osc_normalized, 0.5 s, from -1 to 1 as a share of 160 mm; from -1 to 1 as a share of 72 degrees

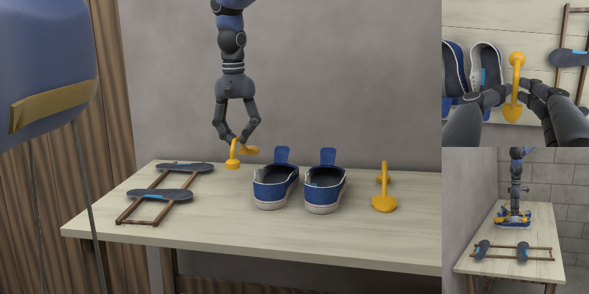R 842 -148 171, -1 -1 -100, -2 100 -1, 7, tips 0 -16 176, 15 14 177, -15 13 178. Base. Camera -357 -520 517, 90 32 -28, 32 -95 -6

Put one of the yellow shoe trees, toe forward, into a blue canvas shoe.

[-0.180, -0.657, 0.369, 0.004, 0.093, 0.005, 1.00, 0.000, 0.000, 0.000, 0.000, 0.000, 0.000, 0.000, 0.000, 0.000, 0.000, 0.000, 0.000]
